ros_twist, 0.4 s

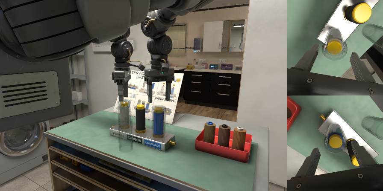R 535 -87 209, 0 0 -100, -91 41 0, 68. L 500 91 195, 0 0 -100, -83 -55 0, 68. Base. Camera -55 -561 402, 71 67 -23, 69 -73 -1

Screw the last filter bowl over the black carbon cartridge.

right_twist: {linear: {x: -0.026, y: -0.075, z: 0.100}, angular: {x: 0.00, y: -0.01, z: 0.39}}
right_gripper: {position: 0.068}
left_twist: {linear: {x: -0.047, y: -0.058, z: 0.034}, angular: {x: -0.01, y: 0.00, z: 2.05}}
left_gripper: {position: 0.072}
cmd_vel: {linear: {x: 0.000, y: 0.000}, angular: {z: 0.000}}
